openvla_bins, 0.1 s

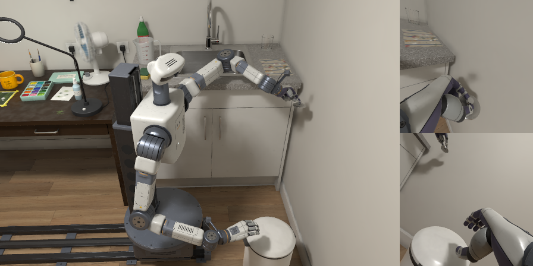R 235 462 1566, 63 34 70, 69 -66 -30, 51, tips 15 14 125, 21 80 126, 4 80 126, -12 80 122, -28 82 109. L 507 -162 1697, 72 68 13, -31 48 -82, 5, tips 17 -34 124, 16 -62 125, 6 -45 63, -10 -43 56, -22 -42 50. Base. Camera 1766, -1 -81 -58

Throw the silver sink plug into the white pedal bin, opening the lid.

120 133 126 122 129 121 133 128 128 128 128 128 128 128 128 128 128 128 128 128 128 128 128 128 128 128 128 128 0 128 128 128 128 128 128 128 128 128 128 128 128 128 128 128 128 128 128
